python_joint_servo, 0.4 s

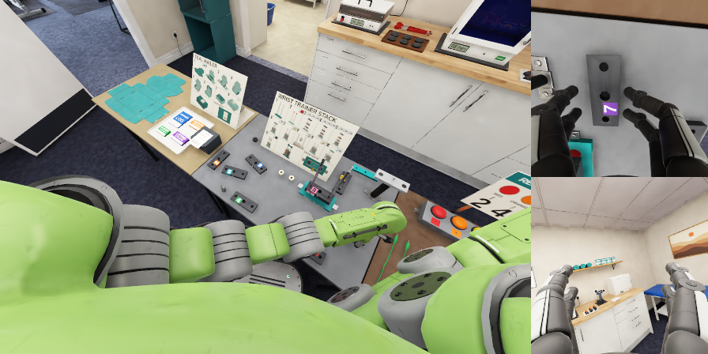R joints 54 -11 94 42 140 19 -51, 421 -742 652, 40 -84 37, -84 -50 -21, 126, tips 18 -74 147, 18 74 147, -18 74 147, -18 -74 147. L joints -64 39 21 21 28 -95 71, 328 -314 38, 1 -1 -100, -93 38 -1, 63, tips 18 13 146, 18 -66 146, -18 -66 146, -18 13 147. Torso joints 736. Base. Camera 98 9 806, 49 10 -86, 19 -98 0
right.servo_j([0.946, -0.192, 1.649, 0.734, 2.438, 0.332, -0.889])
right.gripper.move(0.126)
right.move_thumb(0.018, -0.074, 0.147)
right.move_index(0.018, 0.074, 0.147)
right.move_middle(-0.018, 0.074, 0.147)
right.move_ring(-0.018, -0.074, 0.147)
left.servo_j([-1.123, 0.677, 0.367, 0.358, 0.497, -1.666, 1.242])
left.gripper.move(0.063)
left.move_thumb(0.018, 0.013, 0.146)
left.move_index(0.018, -0.066, 0.146)
left.move_middle(-0.018, -0.066, 0.146)
left.move_ring(-0.018, 0.013, 0.147)
torso.move(0.736)
base.move(0.000, 0.000, 0.000)

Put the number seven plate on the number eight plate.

right.servo_j([0.946, -0.193, 1.650, 0.735, 2.438, 0.333, -0.889])
left.servo_j([-1.128, 0.768, 0.229, 0.324, 0.453, -1.560, 1.204])
left.move_ring(-0.018, 0.013, 0.146)
